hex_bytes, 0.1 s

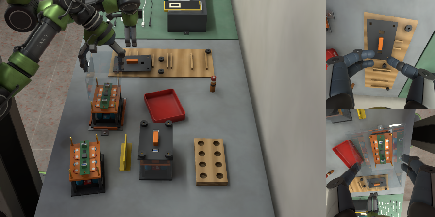R -186 791 1030, 1 100 -1, -100 1 4, 90, tips 0 -54 146, 12 53 147, -12 53 147. L -119 887 1300, 0 100 0, -2 0 100, 25, tips 0 21 129, 12 -20 131, -12 -20 131. Base. Camera 1004, 0 69 73, 100 0 0

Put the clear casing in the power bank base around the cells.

800800800800800800679800800800800800800800800800800800800800800800CEB800800800800800800800800800800800800
